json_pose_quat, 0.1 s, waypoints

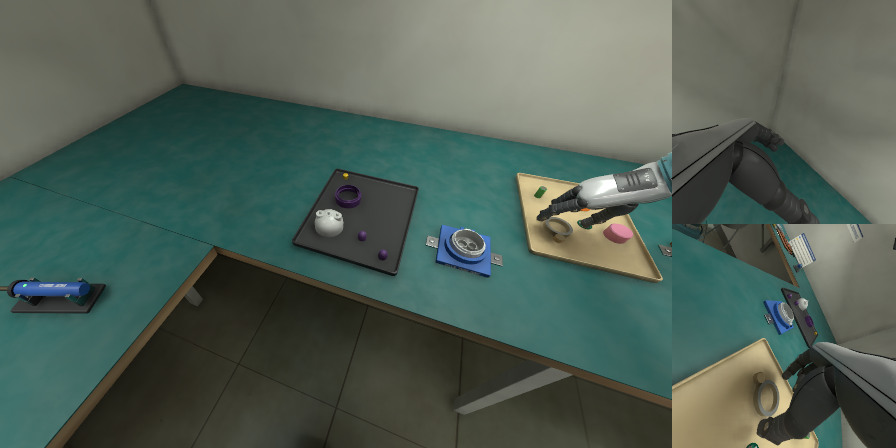R 601 -388 33, 30 1 -96, 5 100 2, 43, tips 15 7 125, 15 86 125, 6 44 74. L 531 153 432, 69 -45 -56, -57 -82 -4, 96, tips 15 12 123, 21 -106 124, 4 -106 125. Base. Camera 215 8 407, 66 7 -75, 10 -99 0
{"right": {"position": [0.601, -0.388, 0.033], "rotation": [0.150, 0.027, 0.988, 0.007], "gripper": 0.043, "thumb": [0.015, 0.007, 0.125], "index": [0.015, 0.086, 0.125], "middle": [0.006, 0.044, 0.074]}, "left": {"position": [0.531, 0.153, 0.432], "rotation": [0.124, 0.842, -0.271, 0.450], "gripper": 0.096, "thumb": [0.015, 0.012, 0.123], "index": [0.021, -0.106, 0.124], "middle": [0.004, -0.106, 0.125]}, "base": [0.000, 0.000, 0.000]}

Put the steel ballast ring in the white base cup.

{"right": {"position": [0.600, -0.389, 0.029], "index": [0.014, 0.087, 0.125]}}
